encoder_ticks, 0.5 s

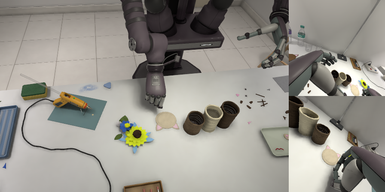R joints 27 24 15 102 127 -19 -152, 618 -288 34, -1 -1 -100, 100 -7 -1, 0, tips 17 32 121, 18 46 122, 7 37 67, -9 35 60, -22 34 54. L joints -35 8 -21 108 43 16 7, 607 37 278, 18 -84 -51, -96 -25 8, 114, tips 15 24 137, 21 -109 141, 4 -109 141, -13 -110 136, -28 -111 118. Torso joints 360. Camera 1128 -465 722, -62 15 -77, 17 98 5
2352,2322,2223,3214,3496,1829,313,0,17,32,121,18,46,122,7,37,67,-9,35,60,-22,34,54,1653,2143,1805,3275,2541,2229,2130,114,15,24,137,21,-109,141,4,-109,141,-13,-110,136,-28,-111,118,360

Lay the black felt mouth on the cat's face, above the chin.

2668,2472,2631,3149,3451,1712,60,0,16,36,119,19,42,120,7,37,67,-9,35,60,-22,34,54,1650,2142,1803,3275,2536,2230,2135,114,15,24,137,21,-109,141,4,-109,141,-13,-110,136,-28,-111,118,359
